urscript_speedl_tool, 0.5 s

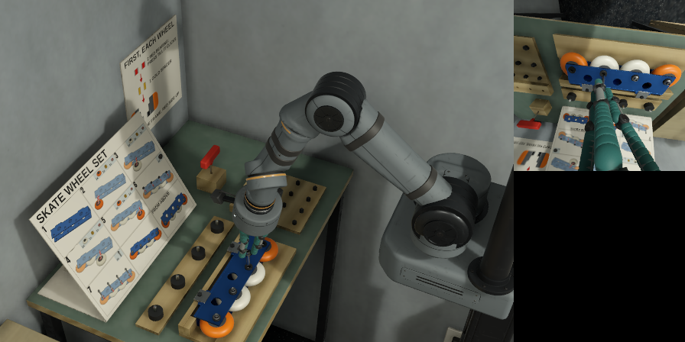R -8 1197 1101, -12 97 23, 37 26 -89, 18. Base. Camera 1304, 1 66 75, 100 -1 0

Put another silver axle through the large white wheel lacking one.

speedl(in_tool([0.001, 0.001, 0.008, 0.01, -0.12, -0.27]), a=5)
rq_move(237)
set_base([0.000, 0.000, 0.000])
